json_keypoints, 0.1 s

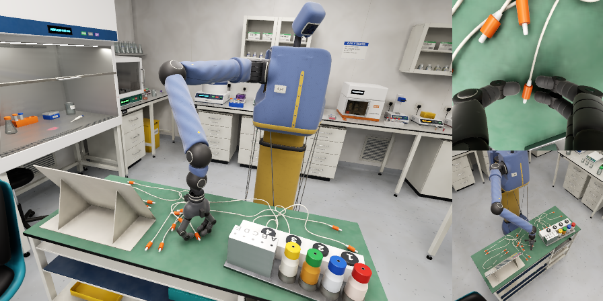R 843 -256 6, -1 1 -100, -80 60 1, 25, tips 0 -24 159, 15 23 160, -15 23 160. Base. Camera 1572 50 718, -89 -25 -38, -29 95 6
{"arm": {"points": [843.8, -256.6, 126.1, 860.8, -269.1, 5.8, 824.9, -242.3, 6.3], "thumb": [0.0, -24.4, 159.0], "index": [15.2, 22.8, 160.1], "middle": [-15.2, 23.1, 160.0]}, "base": [0.0, 0.0, 0.000]}

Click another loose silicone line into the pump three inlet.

{"arm": {"points": [843.4, -256.8, 121.4, 860.5, -269.2, 1.2, 824.7, -242.5, 1.6], "thumb": [0.0, -24.9, 159.4], "index": [15.2, 23.5, 160.2], "middle": [-15.2, 23.3, 159.9]}, "base": [-0.1, 0.0, 0.000]}
